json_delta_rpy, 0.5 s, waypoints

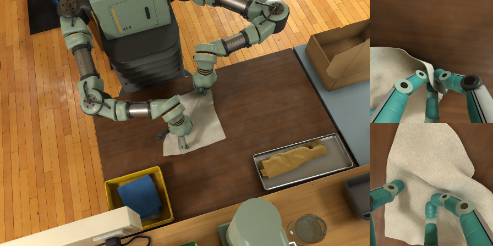R 525 62 816, 1 12 -99, -99 16 1, 30, tips 0 -53 146, 6 4 146, -8 4 147. L 374 190 836, 4 -7 -100, -58 81 -8, 0, tips 0 12 147, 5 -2 149, -5 -1 148. Base. Camera 1003 17 1953, -42 5 -91, 27 96 -7

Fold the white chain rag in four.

{"right": {"position": {"x": -0.8, "y": 10.7, "z": 24.1}, "rotation": {"roll": 0.1, "pitch": -0.2, "yaw": 1.2}, "thumb": {"thumb_x": 0.0, "thumb_y": 0.2, "thumb_z": 0.4}, "index": {"index_x": 1.4, "index_y": 0.3, "index_z": 0.4}, "middle": {"middle_x": 0.9, "middle_y": 0.0, "middle_z": -0.3}}, "left": {"grip": 0.24, "thumb": {"thumb_x": 0.0, "thumb_y": -23.7, "thumb_z": -14.3}, "index": {"index_x": -32.5, "index_y": 18.1, "index_z": -28.7}, "middle": {"middle_x": 32.7, "middle_y": 16.7, "middle_z": -27.5}}, "base": {"forward": 0.1, "left": 0.0, "turn_left": 0.0}}
